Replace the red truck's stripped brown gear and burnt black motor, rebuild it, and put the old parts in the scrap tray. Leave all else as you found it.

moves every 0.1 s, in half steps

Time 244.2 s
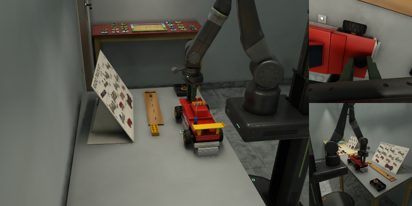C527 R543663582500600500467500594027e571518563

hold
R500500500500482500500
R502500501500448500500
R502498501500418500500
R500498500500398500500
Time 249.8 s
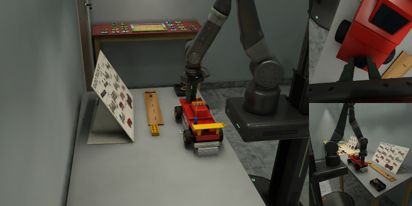C527 R543663582500600500417500444026e570518563

R503500499500612500500
R503500499500612500500
R501500498500610500500
R501500498500610500500
R501500498500612500500
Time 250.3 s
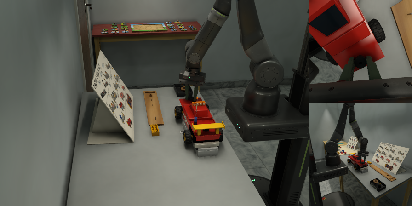C527 R543663582500600500405500533026e570518563

R501500498500612500500
R501500498500612500500
R501500498500604500510
R501500498500570500507
hold
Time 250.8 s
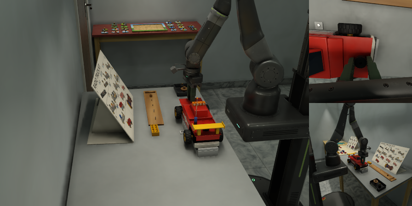C527 R543663582500600500477500597026e570518563

R500500500500482500500
R500498500500446500500
R502498501500418500500
R503500499500398500500
R501500498500390500500
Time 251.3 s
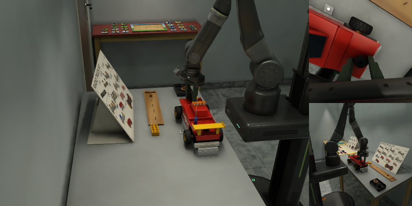C527 R543663582500600500439500579033e570518563

R500500500500390500500
R500498500500390500500
R502498501500388500500
R503500499500388500500
R503500499498388499500
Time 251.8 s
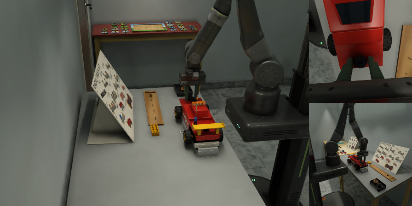C527 R543663582500600500402500479033e570518563

R500500500498390499500
R500498500500390500500
R501498498500388500500
R501500498500388500500
R500500500500390500500
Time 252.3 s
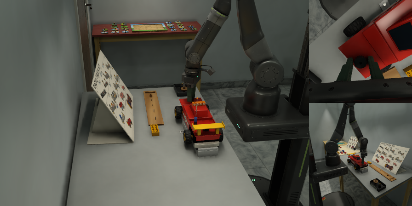C527 R543663582500600500467500406033e570518563

R502500501500390500500
R502498501500388500500
R501500498500388500500
R501500498500388500500
R500500500500390500500
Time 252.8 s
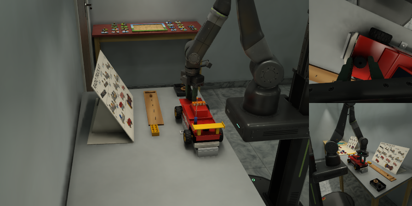C527 R543663582500600500563500423033e570518563

R502498501500390500500
R502498501500388500500
R501500498499388502500
R501500498499390502500
R502500501500390500500
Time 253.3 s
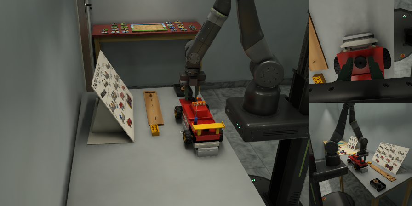C527 R543663582500600500599500513033e570518563

R502498501500388500500
R501498498500388500500
R501498498500396500488
R500500500500430500500
R500500500500468500500
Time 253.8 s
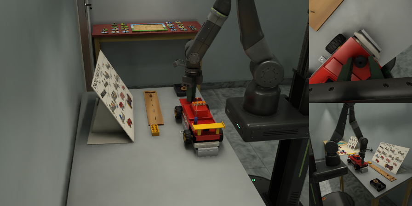C527 R543663582500600500551500586033e570518563

hold
hold
hold
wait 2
R502500501500526500500
R502500501500558500500
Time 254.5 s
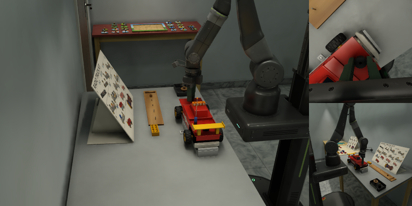C527 R543663582500600500549500587027e570518563

R503500499500584500500
R503500499500600500500
R503500499500610500500
R503500499502612501500
R503500499500612500500
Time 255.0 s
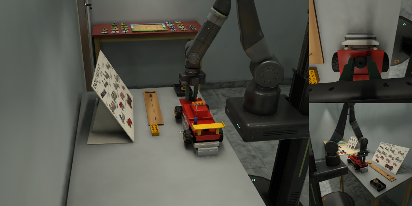C527 R543663582500600500598500520027e570518563

R501500498500610500500
R501500498500610500500
R500500500500612500500
R502500501500612500500
R502500501500612500500
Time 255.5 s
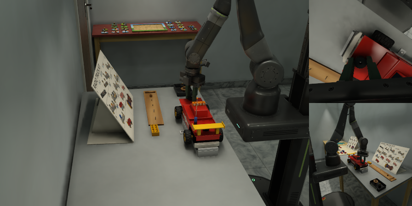C527 R543663582500600500561500421027e570518563

R502500501500612500500
R500500500500610500500
R500500500500610500500
R500500500500612500500
R500500500500612500500
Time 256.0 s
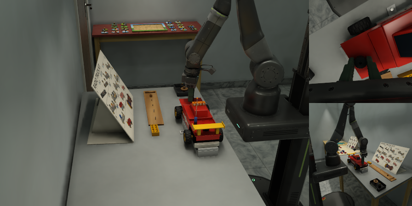C527 R543663582500600500464500407027e570518563

R500500500500612500500
R502500501500612500500
R502500501500610500500
R502500501500610500500
R502500501500612500500
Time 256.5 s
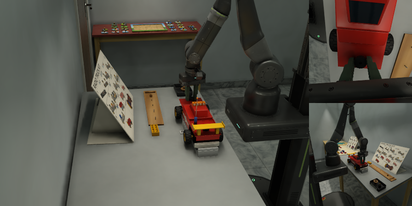C527 R543663582500600500402500482027e570518563

R502500501500612500500
R502500501500612500500
R502500501500612500500
R503500499500610500500
R503500499500610500500
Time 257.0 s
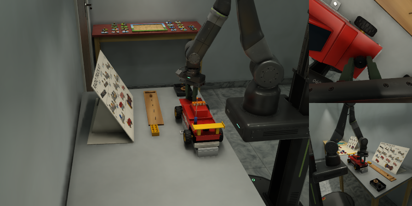C527 R543663582500600500434500575027e570518563

R503500499500604500510
R502500501500570500507
hold
R502500501500482500500
R503500499500448500500
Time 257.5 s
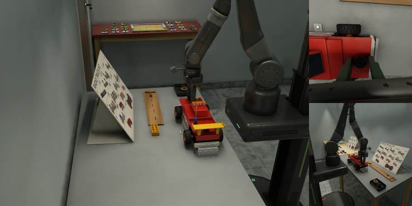C527 R543663582500600500473500596034e570518563

R501498498500418500500
R501498498500398500500
R500500500500390500500
R500500500500388500500
R500498500500388500500
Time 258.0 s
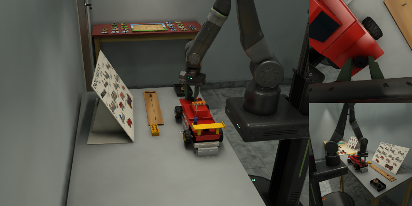C527 R543663582500600500408500539034e570518563

R501498498500390500500
R503500499500390500500
R502500501500388500500
R500500500500388500500
R500500500500390500500
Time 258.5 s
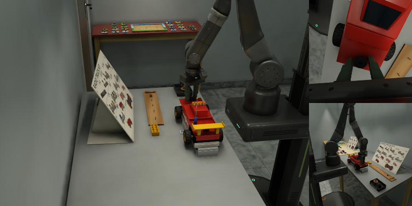C527 R543663582500600500419500442034e570518563

R501500498500390500500
R503498499500388500500
R502498501500388500500
R502500501500390500500
R500500500500390500500
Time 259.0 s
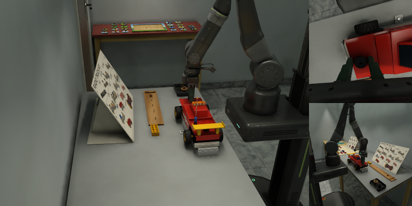C527 R543663582500600500507500400034e570518563

R501500498500388500500
R501498498500388500500
R501498498500388500500
R500498500500388500500
R502500501500390500500
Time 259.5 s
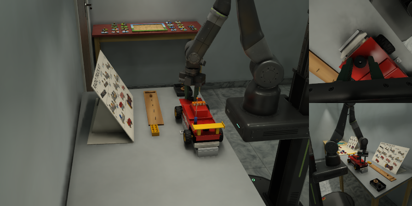C527 R543663582500600500589500454034e570518563

R502500501500390500500
R500500500500388500500
R500500500499388502500
R501500498499390502500
R503498499502390501500
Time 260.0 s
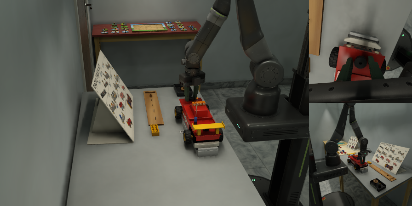C527 R543663582500600499586500552034e570518563

R501498498502396501488
R500500500500430500500
R502500501500468500500
hold
hold
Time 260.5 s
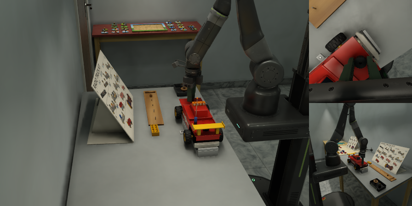C527 R543663582500600500547500588027e570518563

hold
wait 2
R500498500500526500500
R500498500500556500500
R500498500500584500500
R502498501500602500500
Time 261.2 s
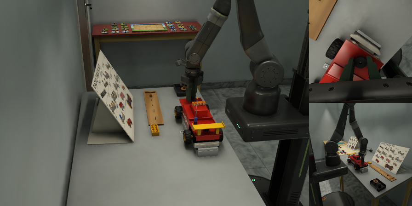C527 R543663582500600500576500565026e570518563

R502500501500610500500
R502500501500610500500
R503498499500610500500
R503498499500612500500
R502498501500612500500
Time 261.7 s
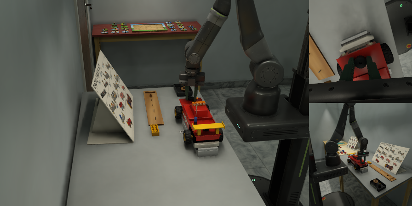C527 R543663582500600500598500480026e570518563

R502500501500612500500
R502500501500612500500
R502500501500612500500
R503498499500610500500
R503498499500610500500
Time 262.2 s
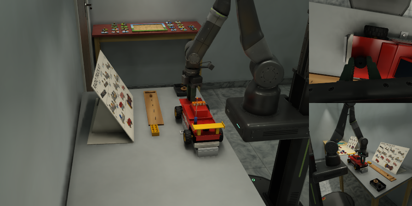C527 R543663582500600500524500403026e570518563

R503498499500612500500
R503500499500612500500
R503500499500612500500
R500500500500612500500
R500500500500612500500
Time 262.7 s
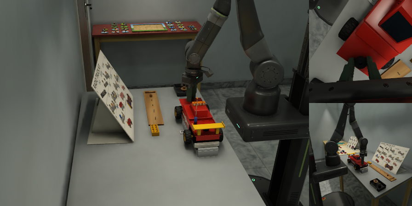C527 R543663582500600500438500422027e570518563

R499500502500614500500
R500498500500614500504
R501498498500612500500
R501500498500612500500
R500500500500612500500
